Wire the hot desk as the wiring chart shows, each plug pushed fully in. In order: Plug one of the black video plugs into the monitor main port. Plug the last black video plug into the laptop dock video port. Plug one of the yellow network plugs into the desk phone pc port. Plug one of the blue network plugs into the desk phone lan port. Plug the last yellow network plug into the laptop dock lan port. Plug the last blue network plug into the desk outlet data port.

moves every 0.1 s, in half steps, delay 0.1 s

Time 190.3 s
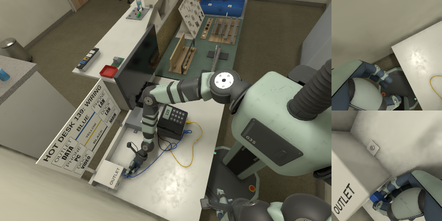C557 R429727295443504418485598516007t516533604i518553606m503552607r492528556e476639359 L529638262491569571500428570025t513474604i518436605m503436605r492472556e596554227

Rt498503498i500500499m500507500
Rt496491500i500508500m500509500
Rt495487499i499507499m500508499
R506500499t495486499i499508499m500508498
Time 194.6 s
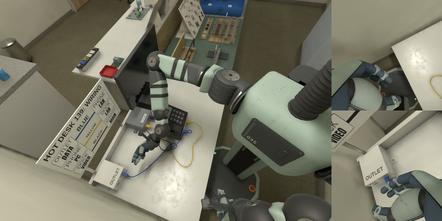C557 R450689301456520412450576542028t513527604i518564606m501572608r492528556e483617386 L529638262491569571500428570025t513474604i518436605m503436605r492472556e596554227

done
